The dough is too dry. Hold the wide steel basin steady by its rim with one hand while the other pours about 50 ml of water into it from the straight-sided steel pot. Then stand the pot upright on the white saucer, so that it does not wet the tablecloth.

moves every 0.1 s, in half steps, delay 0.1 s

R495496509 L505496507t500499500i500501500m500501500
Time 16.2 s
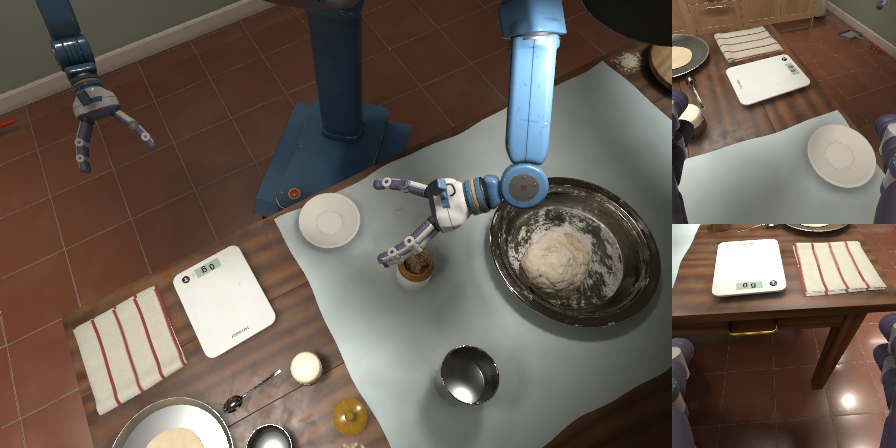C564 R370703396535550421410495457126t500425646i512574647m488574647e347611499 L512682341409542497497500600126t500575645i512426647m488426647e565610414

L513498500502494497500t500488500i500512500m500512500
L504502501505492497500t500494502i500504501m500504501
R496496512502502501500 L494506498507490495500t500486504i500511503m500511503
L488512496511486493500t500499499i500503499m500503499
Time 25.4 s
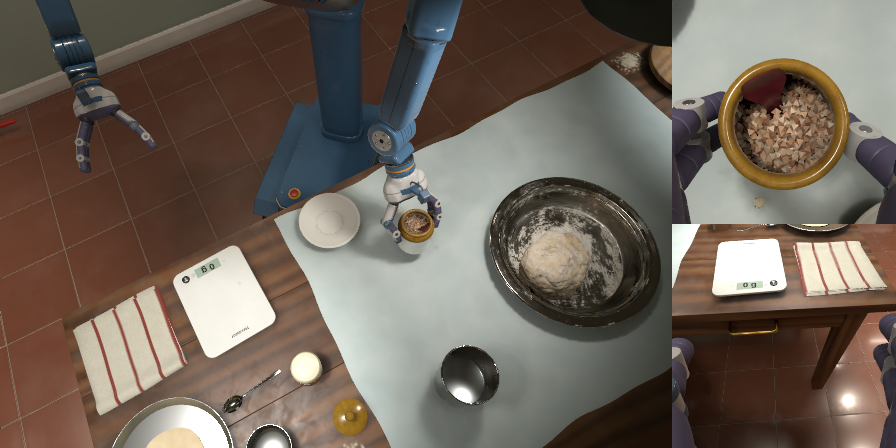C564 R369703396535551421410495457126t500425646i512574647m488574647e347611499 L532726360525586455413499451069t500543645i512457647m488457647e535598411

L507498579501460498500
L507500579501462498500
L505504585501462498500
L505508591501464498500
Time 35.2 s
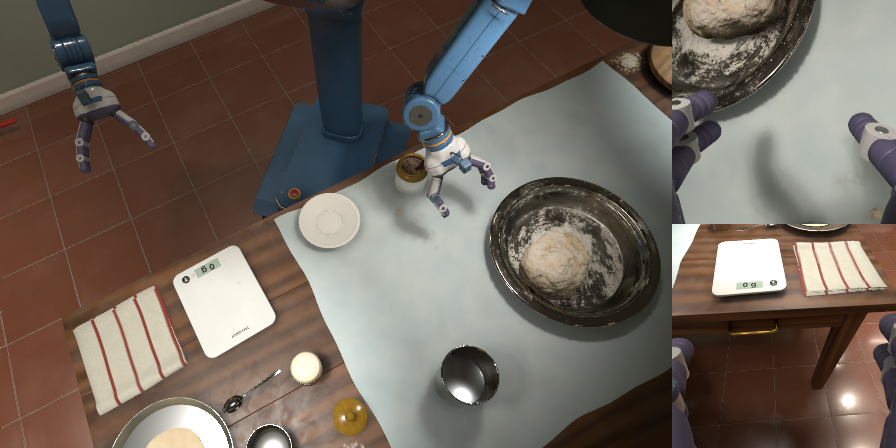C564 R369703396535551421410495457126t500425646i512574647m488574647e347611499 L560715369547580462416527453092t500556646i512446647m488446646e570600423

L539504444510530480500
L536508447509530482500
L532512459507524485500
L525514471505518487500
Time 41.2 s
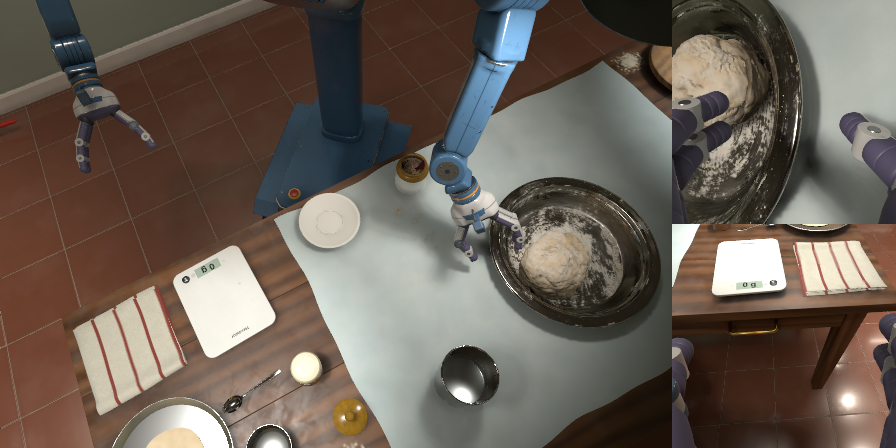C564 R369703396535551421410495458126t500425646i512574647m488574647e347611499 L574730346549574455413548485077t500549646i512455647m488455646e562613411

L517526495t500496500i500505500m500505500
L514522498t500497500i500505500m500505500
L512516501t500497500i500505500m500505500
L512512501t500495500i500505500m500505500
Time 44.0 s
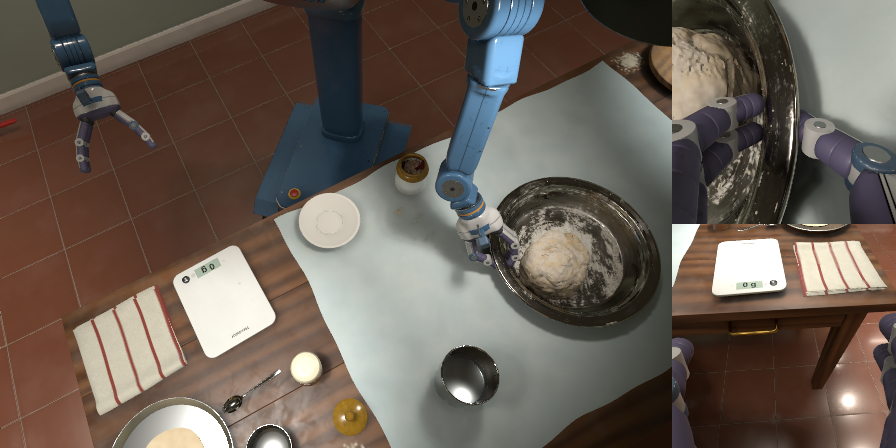C564 R369703396535551421410495457126t500425646i512574647m488574647e347611499 L578738343549574454413548485015t500510646i512479647m488478647e559621408

Lt500491495i500510497m500509497
Lt500483490i500516494m500515495
Lt500479488i500519493m500518494
Li500519493
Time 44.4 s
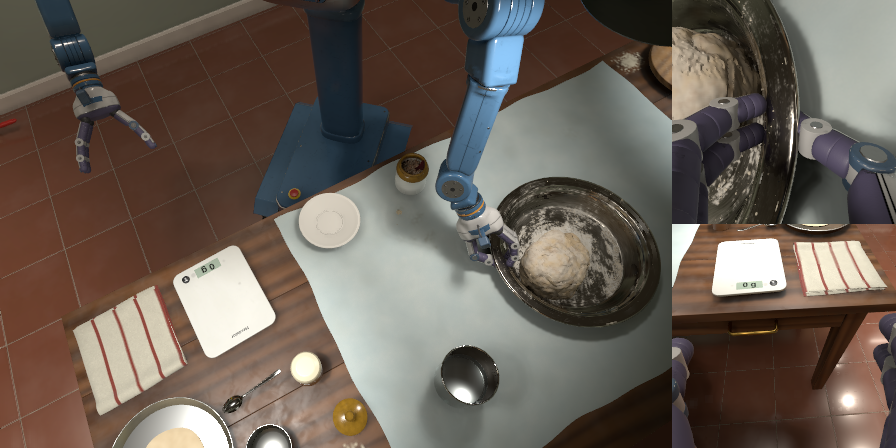C564 R369703396535551421410495457126t500425646i512574647m488574647e347611499 L578739343549574454413548485009t500507644i512480646m488480646e558621408

Lt500480489i500520493m500518494
Lt500480488i500520492m500519493
hold
hold
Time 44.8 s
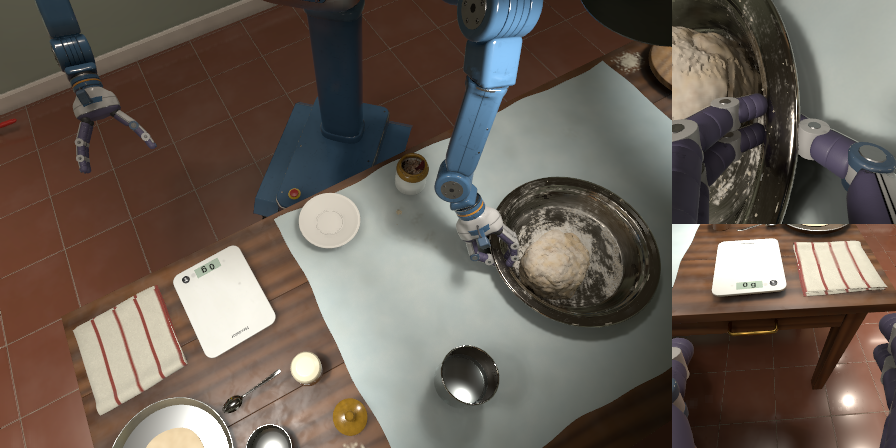C564 R369703396535551421410495457126t500425646i512574647m488574647e347611499 L578739343550574455414548485007t500506643i512481646m488481646e558621407

hold
hold
hold
hold
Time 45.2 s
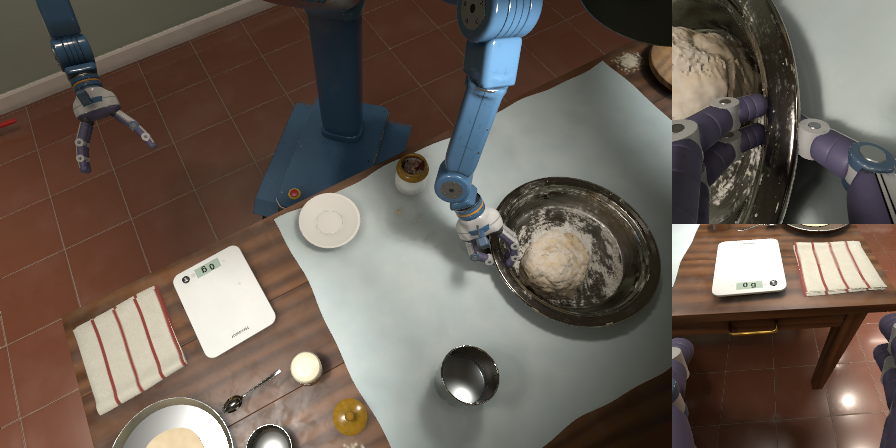C564 R369703396535551421410495457126t500425646i512574647m488574647e347611499 L578739343550574455414549485007t500506643i512481646m488481646e558621407

hold
hold
hold
hold
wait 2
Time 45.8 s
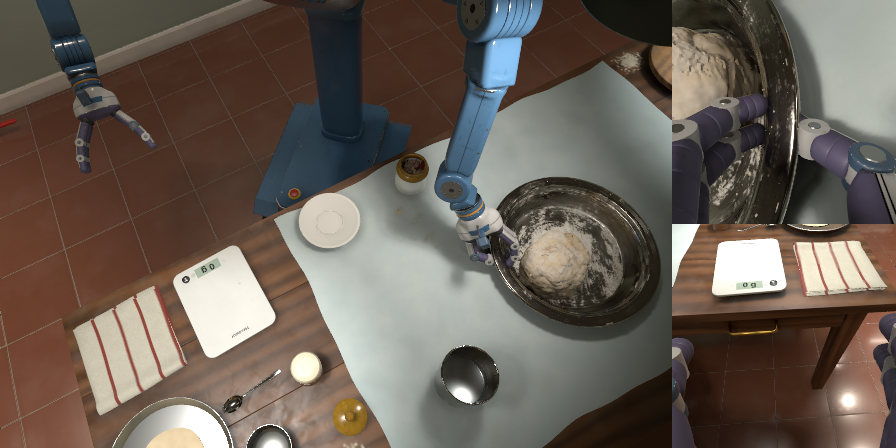C564 R369703396535551421410495457126t500425646i512574647m488574647e347611499 L578739343550574455414549485007t500506643i512481646m488481646e558621407

hold
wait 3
Lt500481489i500520492
hold
hold
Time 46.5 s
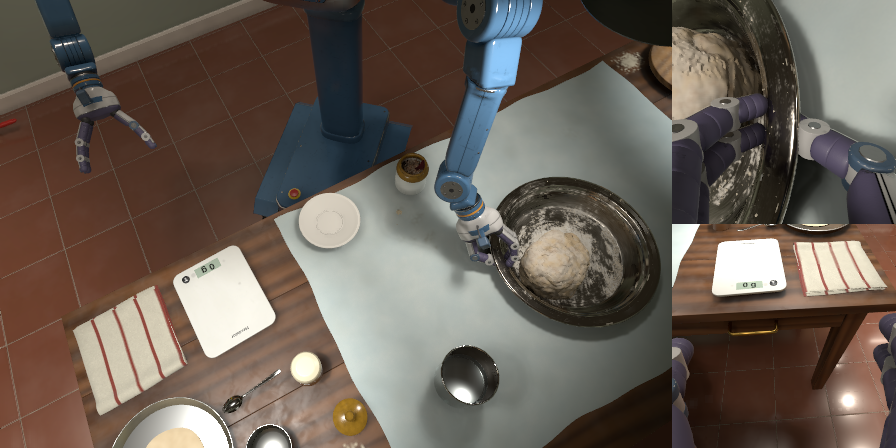C564 R369703396535551421410495457126t500425646i512574647m488574647e347611499 L578739343550574455414549485007t500506643i512481646m488481646e558621407

hold
hold
hold
hold
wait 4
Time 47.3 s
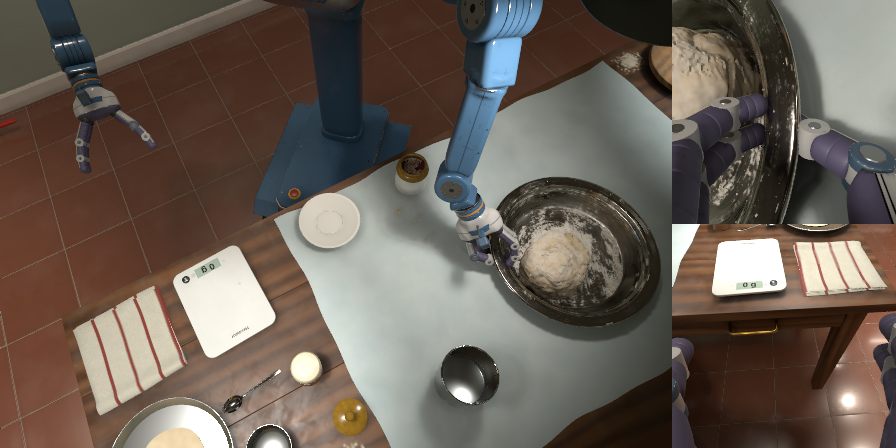C564 R369703396535551421410495457126t500425646i512574647m488574647e347611499 L578739343550574455414549485007t500506643i512481646m488481646e558621407

hold
L497494508
L492494507
L481494505
L471494505
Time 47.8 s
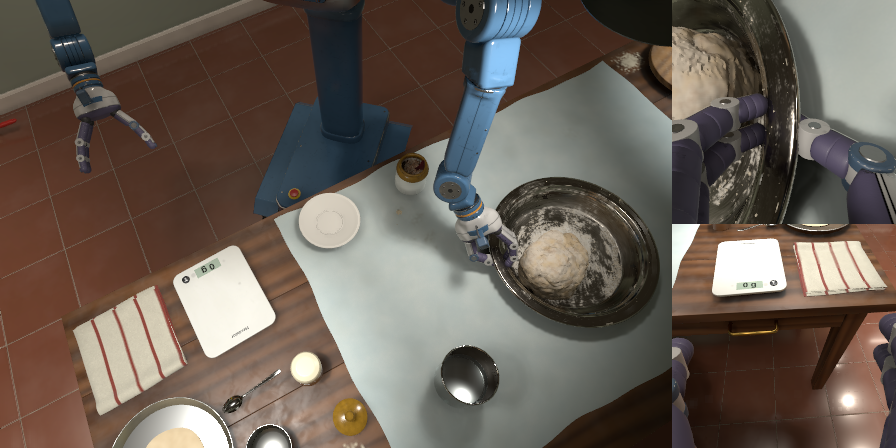C564 R369703396535551421410495457126t500425646i512574647m488574647e347611499 L577739342550574455414549485007t500506643i512481646m488481646e557621407

L459494504
L449494503
L438494502
L429494500
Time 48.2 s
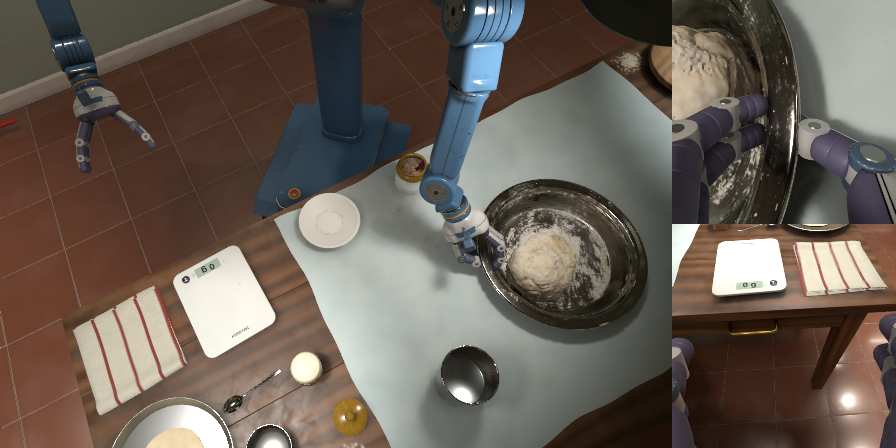C564 R369703396535551421410495458126t500425646i512574647m488574647e347611499 L569739341550574455414549485007t500506643i512481646m488481646e549620405

L423494501
L419494500
L420494501t500482490
L420494501
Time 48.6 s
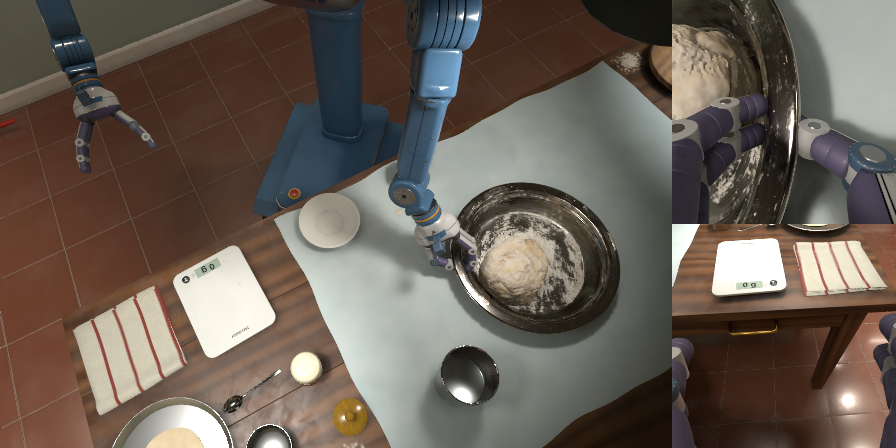C564 R369703396535551421410495458126t500425646i512574647m488574647e347611499 L554739340550574455414549485007t500506643i512481646m488481646e534620402

L420494501
L422494502
L420494501
L422494499
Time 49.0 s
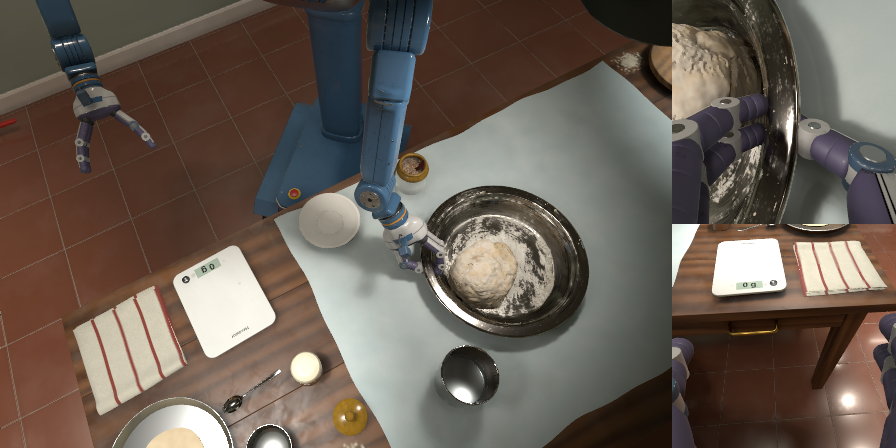C564 R369703396535551421410495458126t500425646i512574647m488574647e347611499 L537739339550574455414549485007t500506643i512482646m488481646e518621402

L424494499
L423494498
L421494497
L422494495
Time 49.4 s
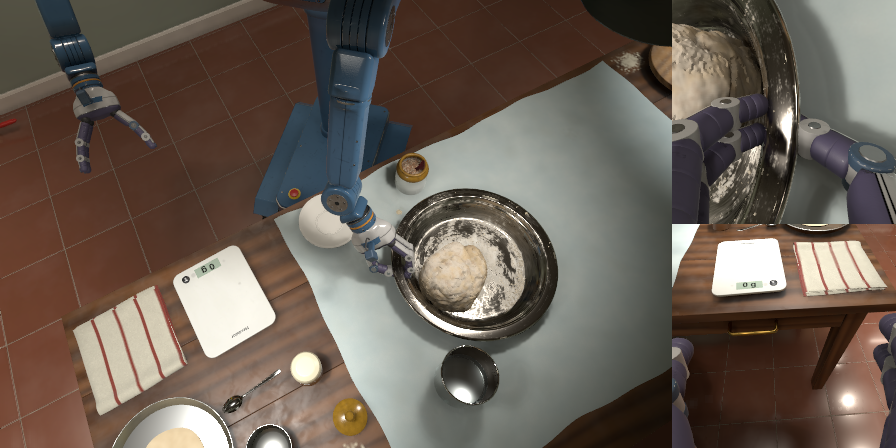C564 R369703396535551421410495458126t500425646i512574647m488574647e347611499 L521739337550574455414549485007t500506643i512482646m488481646e504623405

L425494495
L429494493
L438494495
L448494495
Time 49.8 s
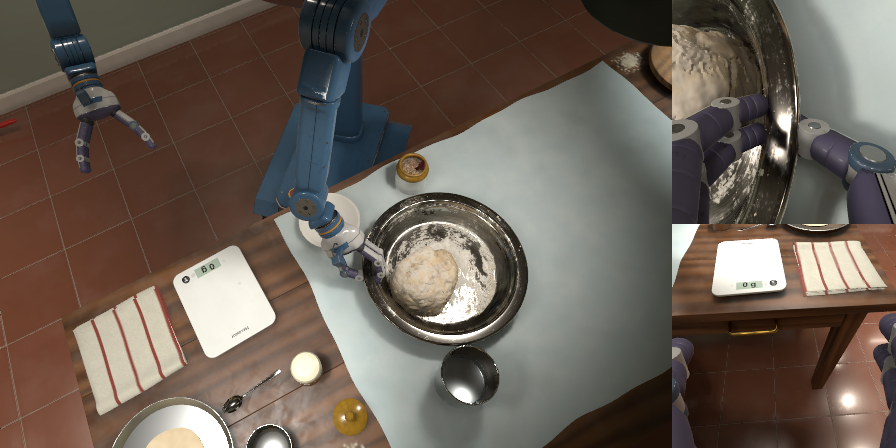C564 R369703396535551421410495457126t500425646i512574647m488574647e347611499 L505739334550574455414549485007t500506643i512481646m488481646e494628408

L457494497
L462494496
L470494499
L476494501t500483491i500521491m500519492
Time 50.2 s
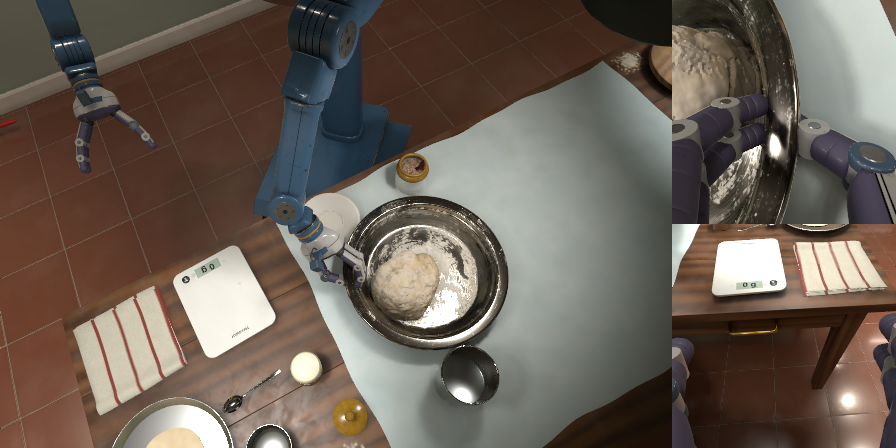C564 R369703396535551421410495457126t500425646i512574647m488574647e347611499 L495739332550574455414549485007t500506643i512481646m488481646e490632410

L483494502
L488494503
hold
hold
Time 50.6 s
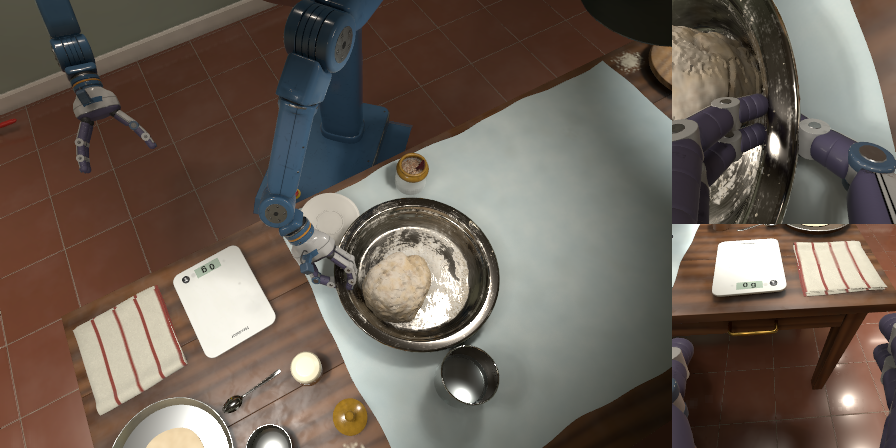C564 R369703396535551421410495457126t500425646i512574647m488574647e347611499 L491739331550574455414549485007t500506644i512482646m488482645e488635410

hold
hold
hold
hold
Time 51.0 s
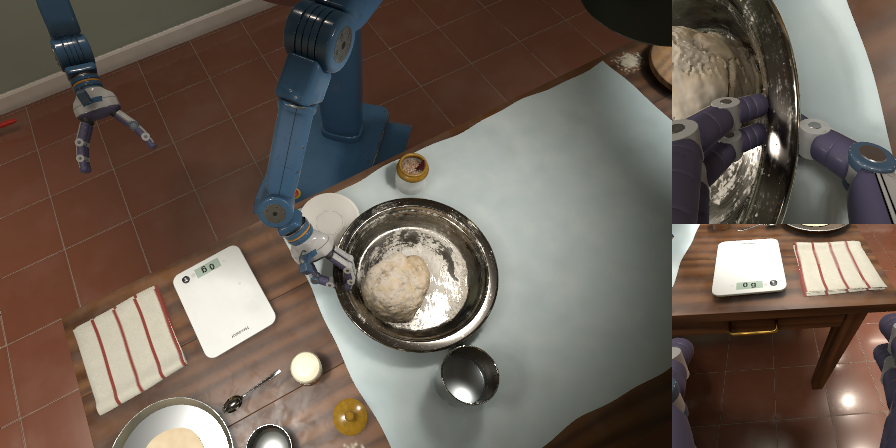C564 R369703396535551421410495457126t500425646i512574647m488574647e347611499 L491739331550574455414549485007t500506644i512482646m488482645e488635411

hold
hold
hold
hold
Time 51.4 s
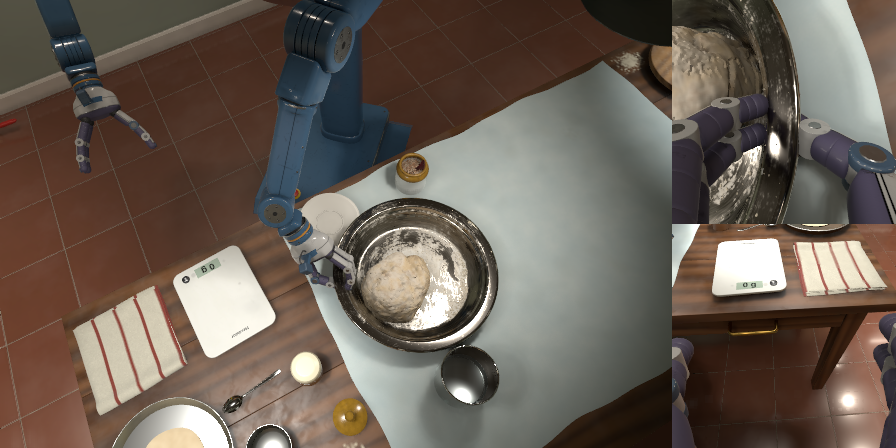C564 R369703396535551421410495457126t500425646i512574647m488574647e347611499 L491739331550574455414549485007t500506644i512482646m488482645e488635411

hold
hold
hold
hold
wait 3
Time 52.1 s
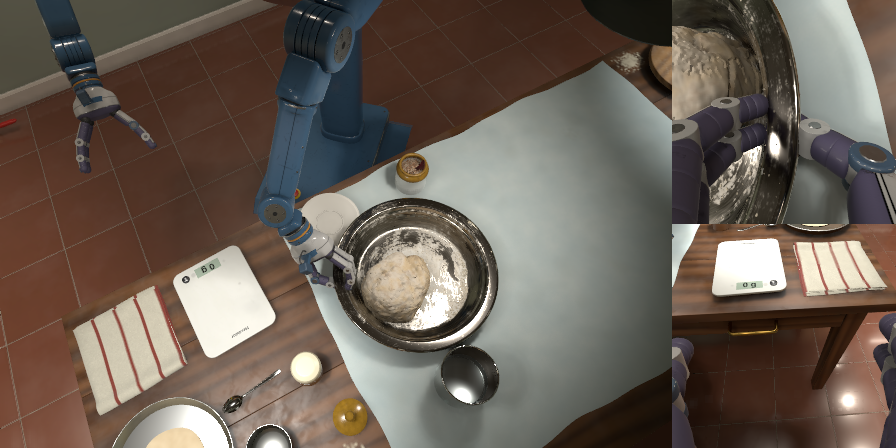C564 R369703396535551421410495457126t500425646i512574647m488574647e347611499 L491739331550574455414549485007t500506644i512482646m488482645e488635411

hold
hold
hold
hold
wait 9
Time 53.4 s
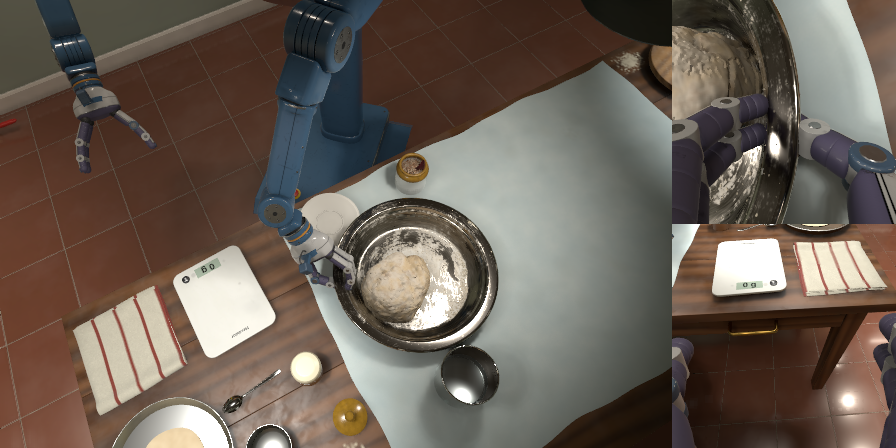C564 R369703396535551421410495457126t500425646i512574647m488574647e347611499 L491739331550574455414549485007t500506644i512482646m488482645e488635411

hold
hold
hold
hold
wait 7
